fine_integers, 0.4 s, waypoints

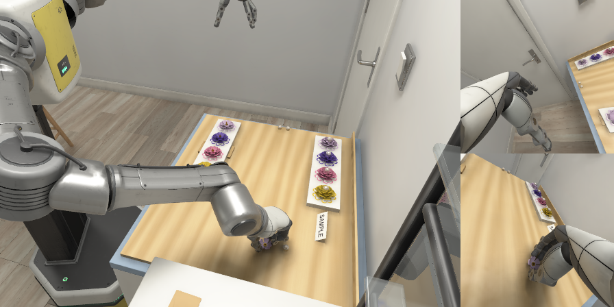R 660 -490 34, 0 1 -100, 86 51 0, 27, tips 15 28 134, 26 71 136, 7 72 135, -11 43 70. L 643 188 336, 0 0 -100, -100 0 0, 104, tips 9 10 133, 25 -112 135, 6 -113 135, -11 -113 131. Base. Camera 524 -952 702, 8 77 -64, 100 -9 1
65980,-48978,3381,-15484,-27314,-106,2710,1483,2777,13393,2583,7065,13581,702,7151,13511,-1078,4346,6953,64297,18839,33564,22216,-22206,-52,10370,877,990,13310,2490,-11247,13484,649,-11255,13532,-1138,-11329,13127,0,0,0

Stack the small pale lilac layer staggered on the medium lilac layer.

65439,-44375,7572,-16884,-26494,-2,2298,1489,3041,13341,2529,6811,13494,703,7053,13487,-1079,4345,6983,64247,18855,33612,22216,-22206,-34,10370,877,990,13309,2490,-11247,13484,649,-11254,13532,-1138,-11329,13127,6,6,4
